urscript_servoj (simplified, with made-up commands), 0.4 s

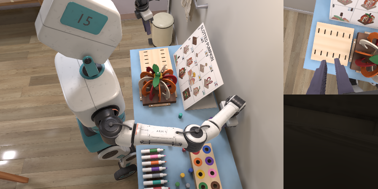R joints 84 33 -102 51 -84 75 -144, 602 -323 47, 0 0 -100, -32 -95 0, 26. L joints 109 59 -86 109 -80 101 -129, 444 281 304, 14 0 -99, 0 -100 0, 19. Torso joints 391. Base. Camera 83 -537 1138, 16 47 -87, 91 -41 -6
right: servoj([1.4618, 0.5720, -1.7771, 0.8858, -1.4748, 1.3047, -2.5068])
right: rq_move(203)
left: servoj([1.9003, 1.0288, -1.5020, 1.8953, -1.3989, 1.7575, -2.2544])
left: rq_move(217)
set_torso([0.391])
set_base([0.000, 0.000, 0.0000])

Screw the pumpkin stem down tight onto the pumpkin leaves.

right: servoj([1.6441, 0.6159, -1.7818, 0.9972, -1.4308, 1.4651, -2.4683])
right: rq_move(255)
left: servoj([1.8992, 1.0298, -1.5025, 1.8964, -1.3999, 1.7563, -2.2545])
set_base([0.000, 0.000, 0.0001])
